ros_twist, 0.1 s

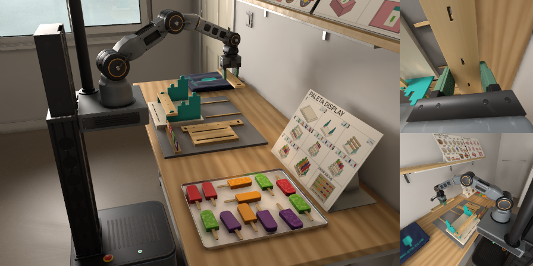R 637 157 189, 0 0 -100, 100 -1 0, 51. Base. Camera 12 -1536 775, 23 86 -45, 96 -27 -1

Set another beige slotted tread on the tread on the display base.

twist: {linear: {x: -0.130, y: 0.001, z: 0.067}, angular: {x: 0.00, y: 0.00, z: 0.00}}
gripper: {position: 0.041}
cmd_vel: {linear: {x: 0.000, y: 0.000}, angular: {z: 0.00}}
